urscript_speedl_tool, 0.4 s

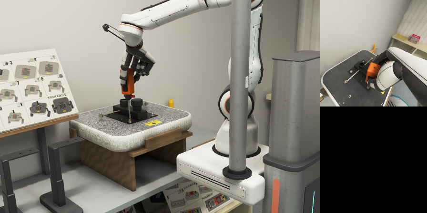R -144 310 1529, -34 92 19, 48 0 88, 35, tips 22 37 177, 33 93 178, 8 94 177, -14 61 79, -31 60 72. Base. Camera 748, -1 27 96, 100 3 0

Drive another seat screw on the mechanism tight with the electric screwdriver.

speedl(in_tool([-0.006, -0.001, 0.011, 0.00, 0.00, 0.00]), a=5)
rq_move(217)
set_thumb([0.000, 0.000, 0.000])
set_index([0.000, 0.000, 0.000])
set_middle([0.000, 0.000, 0.000])
set_ring([0.000, 0.000, 0.000])
set_little([0.000, 0.000, 0.000])
set_base([0.000, 0.000, 0.000])
